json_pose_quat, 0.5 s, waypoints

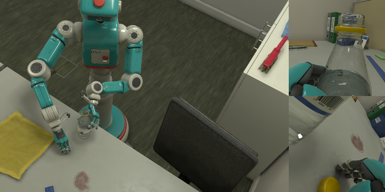R 481 -150 759, 0 0 -100, 86 52 0, 63, tips 10 -8 81, 14 70 82, 3 70 83, -8 71 80, -19 68 68. L 443 -58 861, 66 -59 -46, -71 -69 -12, 49, tips 12 7 81, 14 -53 83, 3 -52 84, -8 -51 81, -20 -71 66. Camera 1154 13 2029, -59 13 -80, 7 99 11
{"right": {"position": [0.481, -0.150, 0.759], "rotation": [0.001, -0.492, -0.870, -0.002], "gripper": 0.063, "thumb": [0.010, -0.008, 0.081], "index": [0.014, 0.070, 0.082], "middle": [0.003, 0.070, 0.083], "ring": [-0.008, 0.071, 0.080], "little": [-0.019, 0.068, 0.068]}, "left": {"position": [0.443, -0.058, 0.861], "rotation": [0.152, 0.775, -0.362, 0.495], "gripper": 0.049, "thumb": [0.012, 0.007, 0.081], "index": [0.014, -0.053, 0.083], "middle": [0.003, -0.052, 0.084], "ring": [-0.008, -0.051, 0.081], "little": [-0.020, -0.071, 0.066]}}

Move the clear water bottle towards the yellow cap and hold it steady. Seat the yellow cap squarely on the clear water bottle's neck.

{"right": {"position": [0.481, -0.149, 0.759], "rotation": [0.002, -0.491, -0.871, -0.003], "gripper": 0.046, "thumb": [0.010, 0.005, 0.082], "index": [0.013, 0.058, 0.083], "middle": [0.003, 0.061, 0.083], "ring": [-0.008, 0.059, 0.080], "little": [-0.018, 0.058, 0.072]}, "left": {"position": [0.443, -0.057, 0.860], "rotation": [0.152, 0.777, -0.361, 0.494], "gripper": 0.035, "thumb": [0.009, -0.011, 0.083], "index": [0.013, -0.043, 0.082], "middle": [0.003, -0.040, 0.081], "ring": [-0.008, -0.047, 0.080]}}
